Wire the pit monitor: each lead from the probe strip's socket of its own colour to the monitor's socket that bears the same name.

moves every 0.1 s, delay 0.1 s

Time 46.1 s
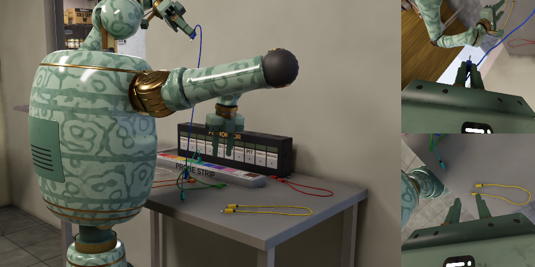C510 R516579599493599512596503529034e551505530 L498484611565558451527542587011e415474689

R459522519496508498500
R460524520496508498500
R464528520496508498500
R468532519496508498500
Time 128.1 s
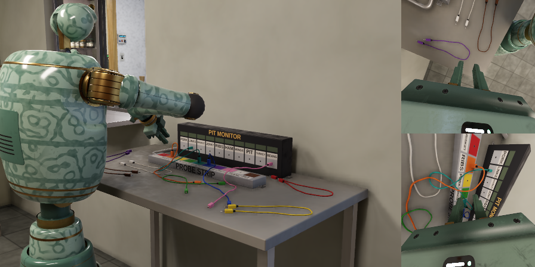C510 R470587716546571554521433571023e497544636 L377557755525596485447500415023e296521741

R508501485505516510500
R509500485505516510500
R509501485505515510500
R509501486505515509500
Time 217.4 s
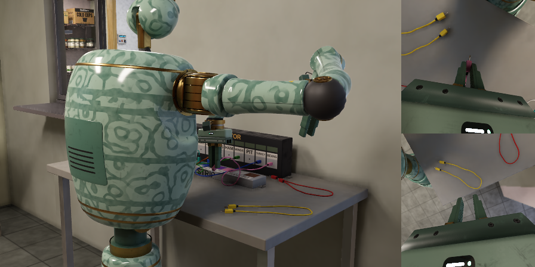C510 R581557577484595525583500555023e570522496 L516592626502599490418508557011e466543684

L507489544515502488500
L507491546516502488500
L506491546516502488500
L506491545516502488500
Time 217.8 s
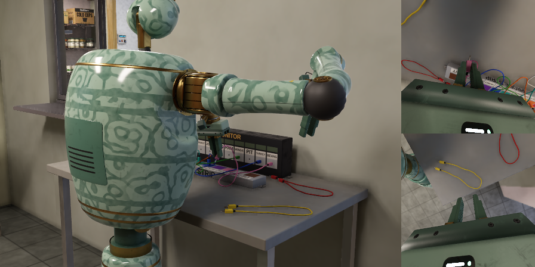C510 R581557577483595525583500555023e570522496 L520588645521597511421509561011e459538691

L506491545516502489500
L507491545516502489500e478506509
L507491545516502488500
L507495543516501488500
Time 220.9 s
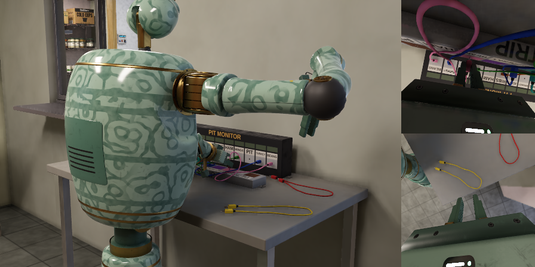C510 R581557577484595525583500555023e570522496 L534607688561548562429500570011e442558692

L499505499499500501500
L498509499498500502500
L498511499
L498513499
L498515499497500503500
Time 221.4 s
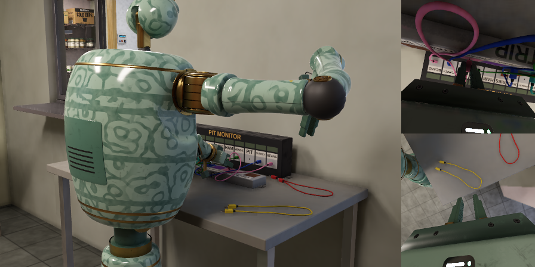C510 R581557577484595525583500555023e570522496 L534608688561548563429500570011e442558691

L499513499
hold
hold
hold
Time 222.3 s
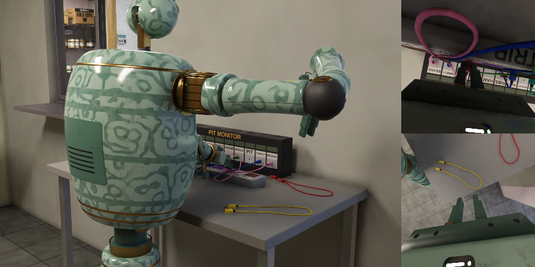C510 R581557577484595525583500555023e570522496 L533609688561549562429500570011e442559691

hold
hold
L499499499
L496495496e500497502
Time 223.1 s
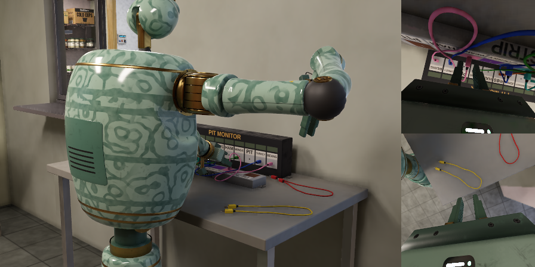C510 R581557577484595525583500555023e570522496 L529603683560553560428504569023e438558693

L483471482485493494500
L484474485484492493500
L484477489484492493500
L482482494483492494500e484495505
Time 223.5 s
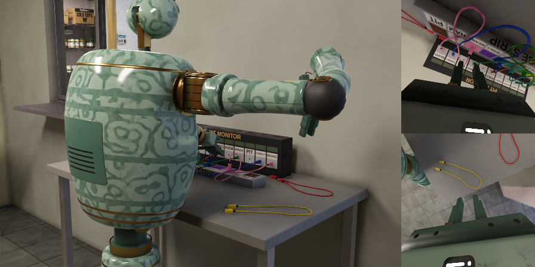C510 R581557577484595525583500555023e570522496 L522592677560559555424521561023e434558694

L478487498483491494500e479493506
L475493503484491494500
L472498508484491495500
L471500511484491495500
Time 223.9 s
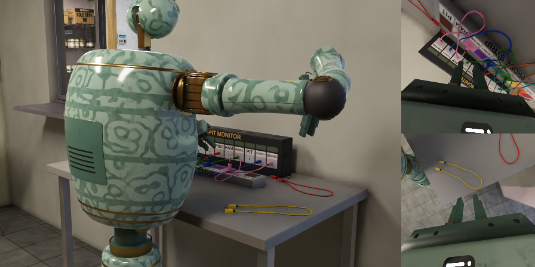C510 R581557577483595525583500555023e570522496 L513587675559566546420542543023e424556696

L470501512484491495500
L469502512484491496500
L470502513484490496500
L470502513484490497500
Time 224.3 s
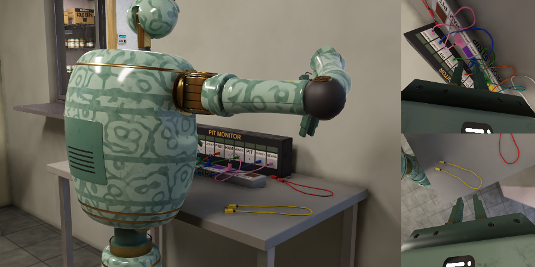C510 R581557577483595525583500555023e570522496 L500587680558572537419555520023e406551697

L469501512484490497500
L469501512484490497500
L469502512484490498500
L470502513484490498500
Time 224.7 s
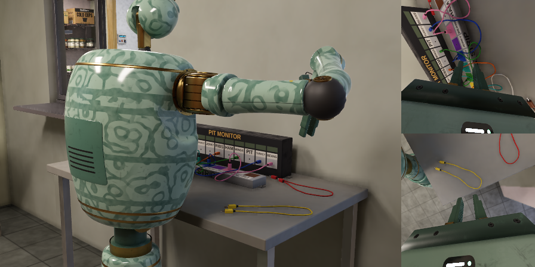C510 R581557577483595525583500555023e570522496 L487588686557577528421561494023e387542694

L470502513484489498500
L469501512484489499500
L469501511484489499500
L469501512485489500500
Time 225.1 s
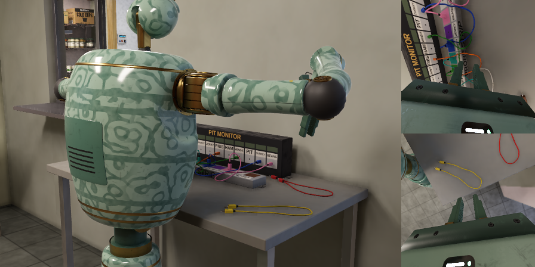C510 R581557577484595525583500555023e570522496 L472589692555582516426557464023e369529686

L469502512485489500500
L470501512484489500500
L470501512484489501500
L470501512485489501500
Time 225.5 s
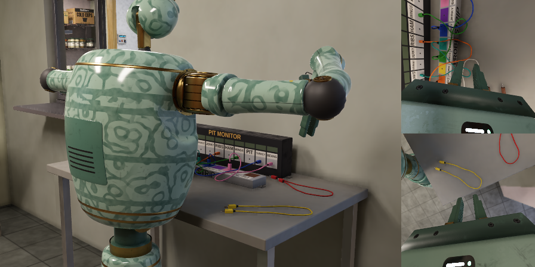C510 R581557577484595525583500555023e570522496 L461589697554584508433548443023e363522680

L469502512485489502500
L470505511485488502500
L473508510485488502500
L475513508484489503500
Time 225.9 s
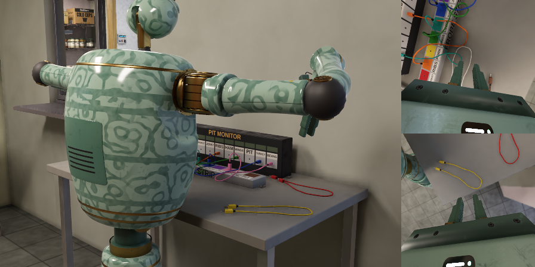C510 R581557577484595525583500555023e570522496 L448590702551586497444531423023e359516675

L477516508485489503500
L481518507486489503500
L484518505488491503500
L489515503492493503500
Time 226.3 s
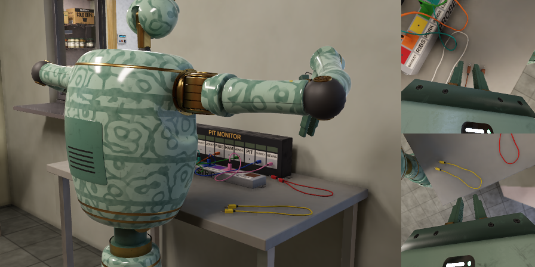C510 R581557577484595525583500555023e570522496 L438598706549586485459508409023e359517676

L493510502495495502500
L496505501
L498501500499500501500
hold
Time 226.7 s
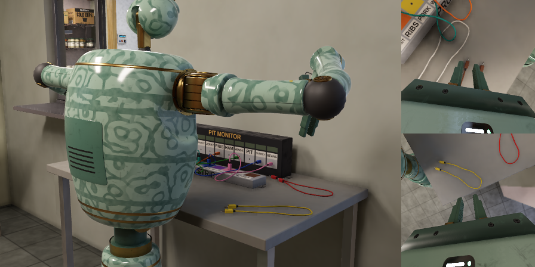C510 R581557577484595525583500555023e570522496 L435602707548586482464501407023e360518677

L501499500500500500500
hold
L500500499
hold
hold
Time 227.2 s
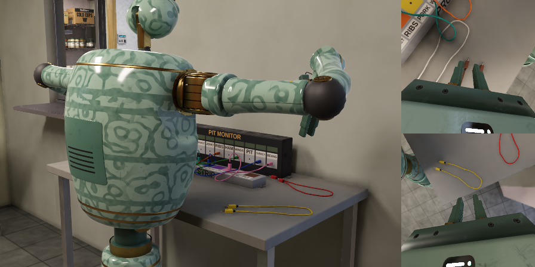C510 R581557577484595525583500555023e570522496 L435602707548586482464501407023e360518677

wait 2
L501506500500501500500
L502515499500503500500
L502525498500505500500
L502530498500506501500
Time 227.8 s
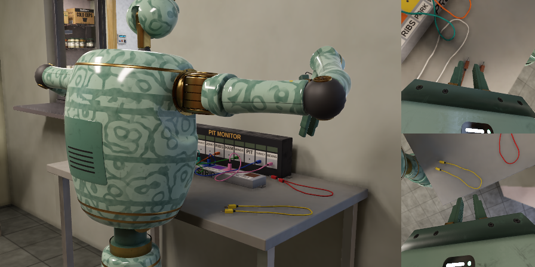C510 R581557577484595525583500555023e570522496 L436605707547586481462501408023e361520678

L502526498500505501500
L502520498
L500516499501501500500
L500513499
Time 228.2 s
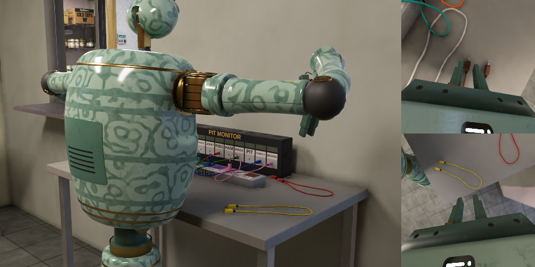C510 R581557578484596525583500555023e570522496 L437616706545586478456500410023e365526682

L499508500
L500504500
hold
L500503500500500500477
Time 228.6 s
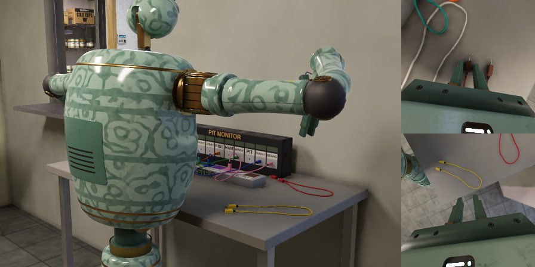C510 R581557577484595525583500555023e570522496 L437619706546586478455501411023e366528683

hold
hold
hold
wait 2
L501496501
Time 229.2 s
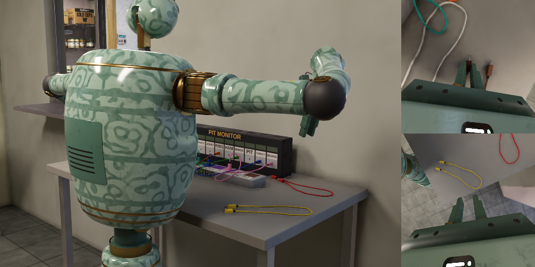C510 R581557577484595525583500555023e570522496 L437619706546586478455501411011e366528683

L502488500501500500500
L505475495503502499500
L509465490506505498500
L519461487509508497500
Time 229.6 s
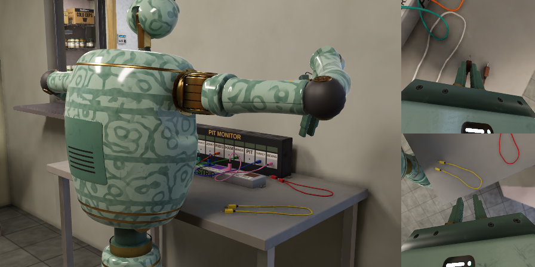C510 R581557577484596525583500555023e570522496 L439610704546587481452506412011e363523680

L529461487512510496500
L538463492514511496500
L544466496514511496500
L546468498514511496500
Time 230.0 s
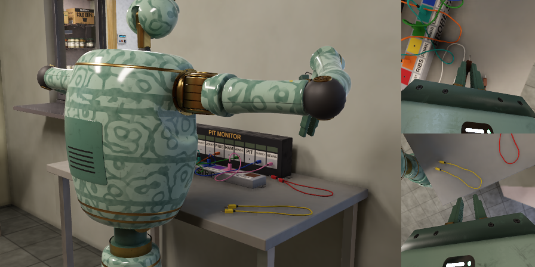C510 R581557577484596525583500555023e570522496 L454594700548587490440525424011e363522681

L546468498515511496500
L543470494515511497500
L539473488515510498500
L535478481515510498500e525511517
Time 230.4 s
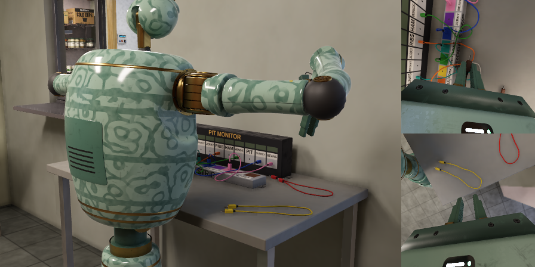C510 R581557578484596525583500555023e570522496 L472582697551586502431542442011e372530688

L534483476516511498500
L536488475516511498500
L538493474515511499500
L539495474515510500500
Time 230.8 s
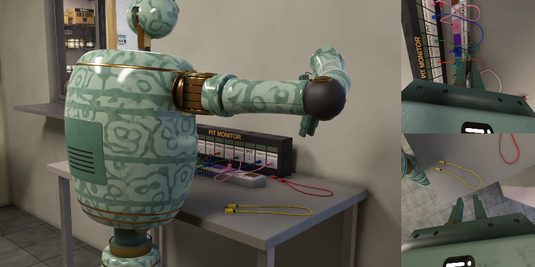C510 R581557577484596525583500555023e570522496 L485576688554583512425554462011e382534694

L539495474515510500500
L540495474516510501500
L540495474516510501500
L540495475516510501500
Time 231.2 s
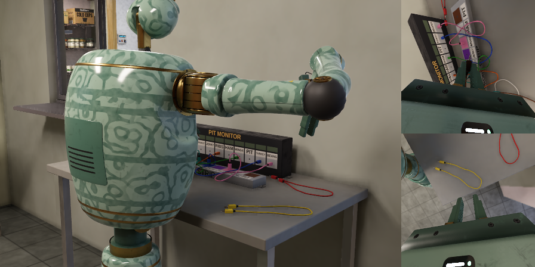C510 R581557577484596525583500555023e570522496 L502574677556580523420559487011e406542700

L539496474516510502500
L536496473516510502500
L533496473516510502500
L529498474516509503500
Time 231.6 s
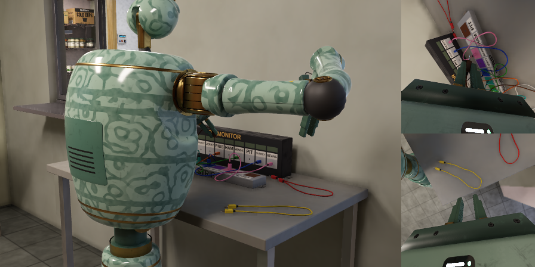C510 R581557577484596525583500555023e570522497 L519573666558575533419557513011e434544699

L525501477516509503500
L523504483516509503500
L522506489516509504500
L523508496516508504500
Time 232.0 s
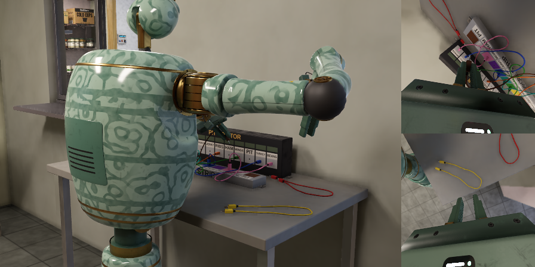C510 R581557577484596525583500555023e570522496 L530574657559568543419547536011e453543693

L524510501516508504500
L526513506516508505500
L527516511516508505500
L527521515516507506500
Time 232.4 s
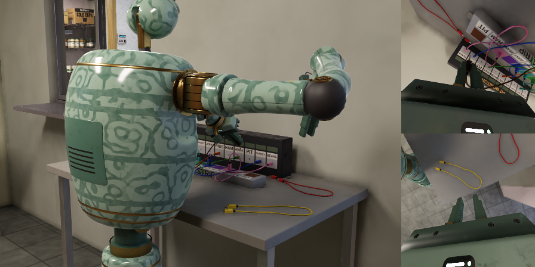C510 R581557577484596525583500555023e570522496 L541579658560561552422530555011e462543687

L526526518516507506500
L521530518515507505500
L515532516513506505500
L509530512510504504500
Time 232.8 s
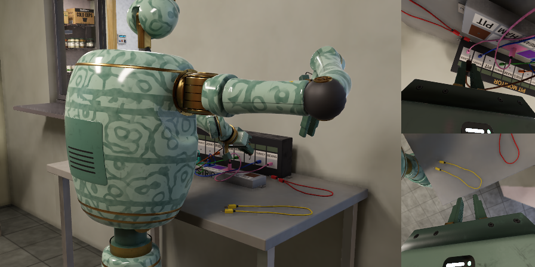C510 R581557577484596525583500555023e570522496 L551590666561553560426509567011e467544683

L505526508507503503500
L502521505
L501516502501501501500
L500509500
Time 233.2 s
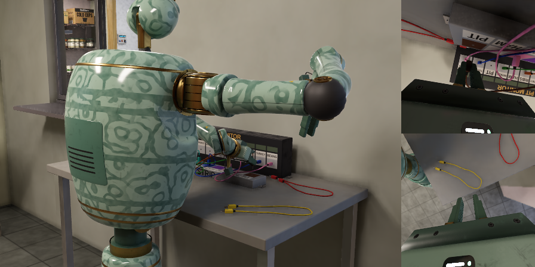C510 R581557577484596525583500555023e570522496 L554600669561549562428500570011e469548680

hold
L499500500
hold
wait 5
L499504499
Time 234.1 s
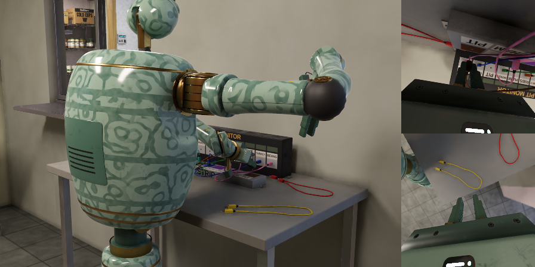C510 R581557577484595525583500555023e570522496 L554602669561550562429500570011e469549679

L498507499
L498507499e502501497
L499506500
L500505500
